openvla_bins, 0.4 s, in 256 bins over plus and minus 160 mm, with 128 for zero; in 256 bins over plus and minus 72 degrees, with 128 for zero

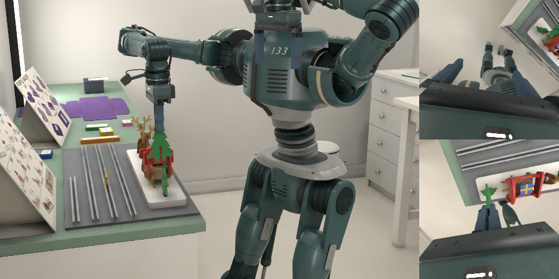R -139 -38 1549, 2 96 28, -30 -26 92, 5. L 163 -190 1352, 1 96 28, -62 -21 75, 110. Base. Camera 620, -1 -96 -27

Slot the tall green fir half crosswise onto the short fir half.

132 130 129 128 130 129 0 128 128 128 128 128 128 255 128 128 128
